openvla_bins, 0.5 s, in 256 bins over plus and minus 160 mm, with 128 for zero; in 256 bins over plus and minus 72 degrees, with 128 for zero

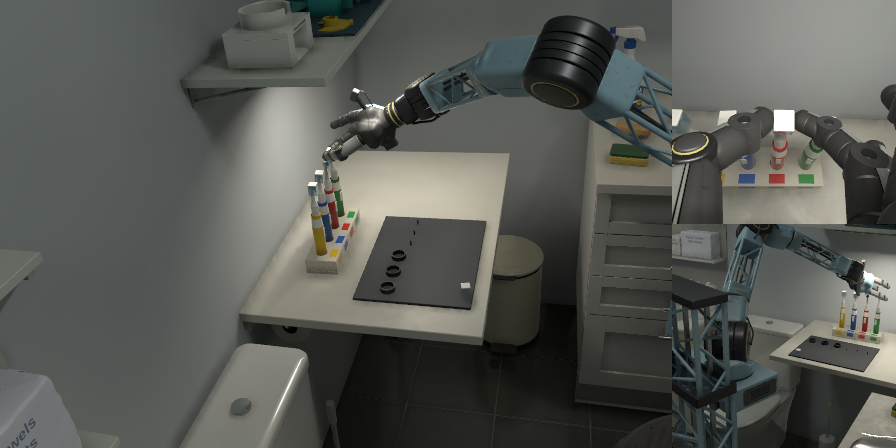R -7 -180 1638, -76 37 54, 28 -55 78, 15, tips 0 -20 175, 30 94 176, 0 18 178, -30 95 176. Base. Camera 1800, -12 -84 -52

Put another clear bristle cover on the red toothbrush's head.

125 132 132 130 124 134 0 128 128 128 128 128 128 128 128 128 128 128 128 128 128 128
